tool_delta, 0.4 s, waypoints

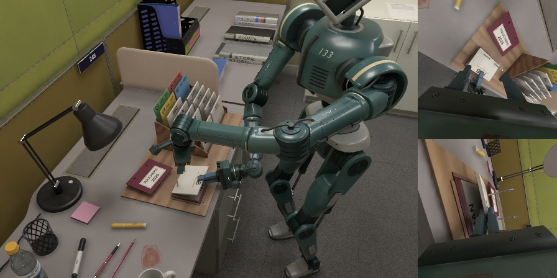R -47 998 876, -98 21 -5, -21 -97 6, 5. L -118 818 804, -16 94 30, -22 -33 92, 70. Base. Camera 1047, -1 67 74, 100 2 0

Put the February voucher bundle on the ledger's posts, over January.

R500496501502500500521 L500500500 B500500500
